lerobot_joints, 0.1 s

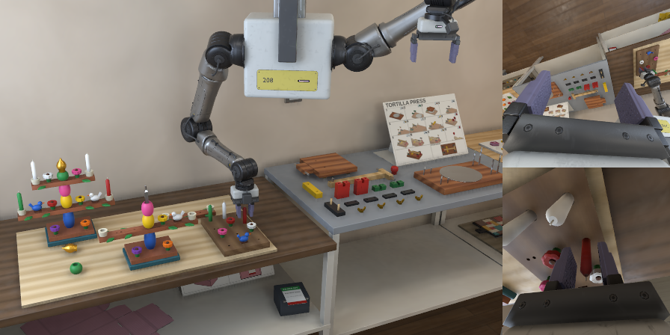R joints -24 23 -39 116 1 -84 24, 152 -142 78, 0 0 -100, -34 94 0, 34. L joints -9 124 23 106 126 -91 26, 405 414 719, 0 0 -100, 0 -100 0, 94. Torso joints 615. Base. Camera 1999 90 1037, -92 -10 -39, -11 99 0
{"right_j1.pos": -23.7, "right_j2.pos": 22.7, "right_j3.pos": -38.6, "right_j4.pos": 115.6, "right_j5.pos": 1.5, "right_j6.pos": -83.5, "right_j7.pos": 23.9, "right_grip.pos": 36, "left_j1.pos": -8.9, "left_j2.pos": 124.4, "left_j3.pos": 23.2, "left_j4.pos": 106.3, "left_j5.pos": 125.9, "left_j6.pos": -90.9, "left_j7.pos": 26.5, "left_grip.pos": 100, "t1.pos": 615.4, "forward.pos": 0.0, "left.pos": 0.0, "turn_left.pos": 0.0}

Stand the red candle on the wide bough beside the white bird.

{"right_j1.pos": -23.6, "right_j2.pos": 22.6, "right_j3.pos": -38.6, "right_j4.pos": 115.1, "right_j5.pos": 1.4, "right_j6.pos": -83.1, "right_j7.pos": 23.9, "right_grip.pos": 9, "left_j1.pos": -8.9, "left_j2.pos": 124.4, "left_j3.pos": 23.2, "left_j4.pos": 106.2, "left_j5.pos": 125.9, "left_j6.pos": -90.9, "left_j7.pos": 26.5, "left_grip.pos": 100, "t1.pos": 615.5, "forward.pos": 0.0, "left.pos": 0.0, "turn_left.pos": 0.0}
